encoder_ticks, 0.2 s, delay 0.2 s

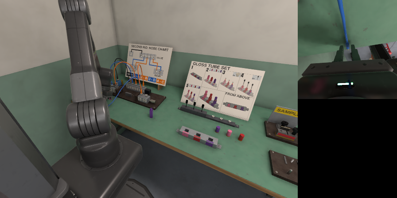R joints -46 52 92 22 51 39, 339 302 30, -36 5 -93, -15 -99 1, 22. Torso joints 489. Base. Camera -140 -344 562, 72 43 -54, 50 -87 -2
1520,2640,3097,2303,2630,2487,22,489,0,0,2048

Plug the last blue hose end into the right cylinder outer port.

1519,2656,3105,2320,2600,2472,22,489,0,0,2048
